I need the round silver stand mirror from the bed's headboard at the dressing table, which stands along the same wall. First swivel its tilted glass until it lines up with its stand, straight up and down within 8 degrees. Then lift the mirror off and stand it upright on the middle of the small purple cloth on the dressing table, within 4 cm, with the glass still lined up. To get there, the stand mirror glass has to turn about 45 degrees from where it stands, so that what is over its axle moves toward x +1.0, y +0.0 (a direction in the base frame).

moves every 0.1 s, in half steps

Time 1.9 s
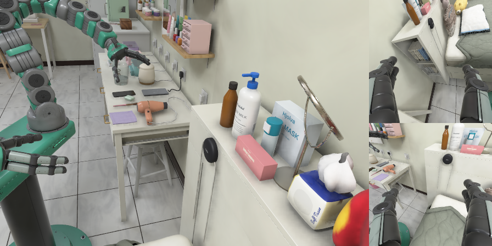C530 R430595375569534564569495428126t500425646i512574647m488574647e331543356 L454596521564545438424543452126t500575645i512426647m488426647e351540569

hold
R508496503500502500500t500506500i500494500m500494500 L496496500
R518490505501506498500t500512500i500489500m500489500 L491488499
R536480507502510497500t500511500i500489500m500489500 L481476500
R556470510502516494500t500509499i500490499m500490499 L473464502
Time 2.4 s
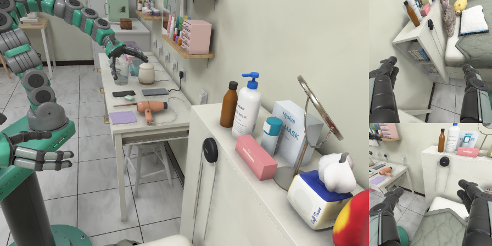C530 R434593376571533562567495426110t500436646i512563647m488563647e332543357 L452593521564545438423543452126t500575645i512426647m488426647e348538567

R572460510503520492500t500507500i500489500m500489500 L465454503
R581454514504524491500t500506500i500489500m500489500 L460446503
R587450516504526491500t500506500i500488500m500488500 L460446503
R589448517505528489500t500507500i500489500m500489500 L465450503
R588450514505528489500t500507500i500489500m500489500 L472460503
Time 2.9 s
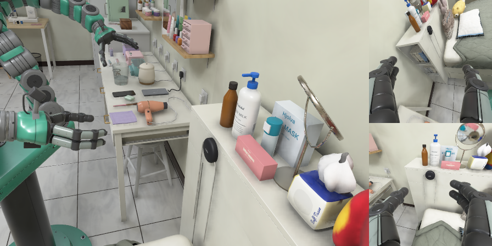C530 R459580380586524545548494413081t500447646i512545647m488545647e340542362 L441578521565545438424543451126t500575645i512426647m488426647e336532557

R590452515504528491500t500508500i500488500m500488500 L482472503
R591454513504528491500t500508500i500488500m500488500 L488486500
R591454513505528489500t500509500i500495500m500495500
R592456512503528488500t500509500i500496500m500496500
R593458510502528489500t500509500 L502500501
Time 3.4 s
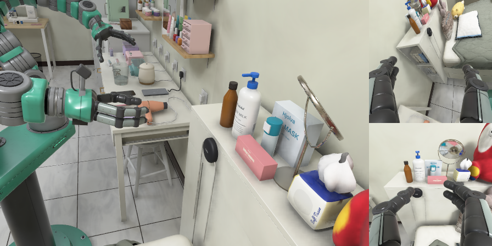C530 R481569383594517528530494405058t500459646i512534647m488534647e354543365 L439576522564545438423543452126t500575645i512426647m488426647e333531554

R589462510504526491500t500503499i500495499m500495499
R584468506504524491500t500514497i500487497m500487497
R579472503503524492500t500504500i500499500m500499500
R581474504503522492500t500510499i500496500m500496500
R585474505503522492500t500497501i500506501m500506501
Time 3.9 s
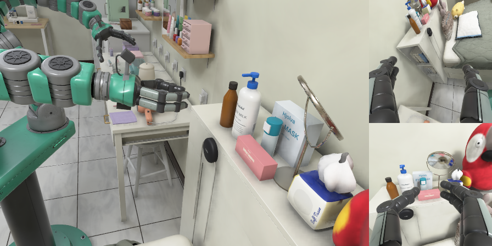C530 R506559384599509509510496401038t500471645i512527646m488527646e372546370 L439576522564545438424543452126t500575645i512426647m488426647e333531555

R592476502503524492500e587532532
R595476500504524491500e593530543
R599476497502522489500
R600478493502524489500
R593482493503522492500
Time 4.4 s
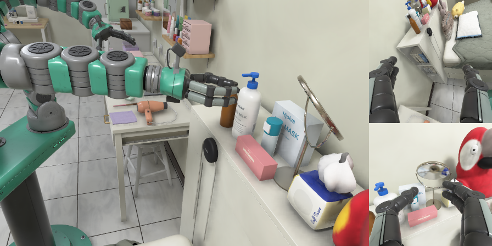C530 R533554384600504492492499400047t500467645i512531646m488531646e398550383 L439576522564545438424543452126t500575645i512426647m488426647e333531555

R581482493503518492500
R564486496500514493500
R543488497499512494500
R523488501
R511494498
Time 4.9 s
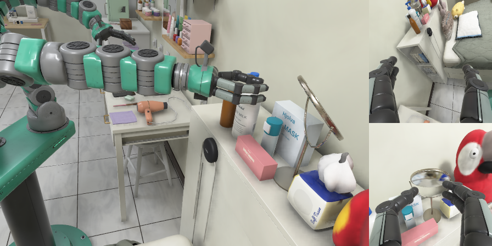C530 R545551383599501484484499401047t500467645i512531646m488531646e413550396 L439576522564545438424543452126t500575645i512426647m488426647e333531555

R506498499501502498500
hold
hold
hold
R500500500
Re500494500
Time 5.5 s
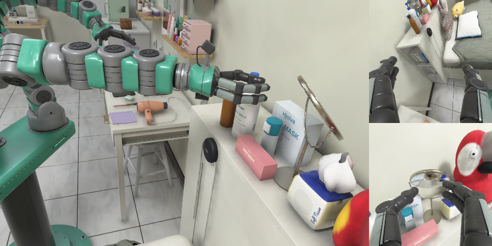C530 R546551383599500483483500401047t500467645i512531646m488531646e414551397 L439576522564545438423543452126t500575645i512426647m488426647e333531555

Re500490500
Re500486500
Re500484500
Re500484500
Re499484502
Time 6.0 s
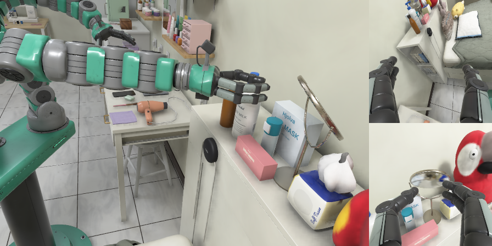C530 R546551383599500483483500401047t500467645i512531646m488531646e414548397 L439576522564545438424543452126t500575645i512426647m488426647e333531555

hold
Re501486506
Re502484508
Re502486508
Re502488511
